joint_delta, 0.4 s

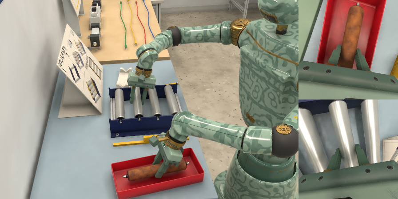R joints 87 41 -72 93 -138 99 -59, 603 -202 71, 29 12 -95, 94 -22 25, 37. L joints 96 32 -94 84 -135 78 29, 655 160 36, 43 -5 -90, -11 -99 1, 37. Torso joints 264. Camera 936 873 879, -28 -77 -58, -94 35 -2

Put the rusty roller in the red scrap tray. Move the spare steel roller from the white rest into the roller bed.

R466511522506513460511463 L486499499497492487507490
